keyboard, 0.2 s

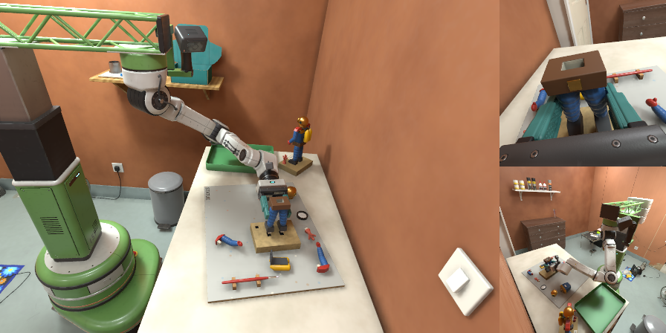R 126 575 641, 16 30 -94, -98 -1 -18, 62. Base. Camera 699, 3 53 85, 100 -6 0

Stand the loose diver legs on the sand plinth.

> f3 x10
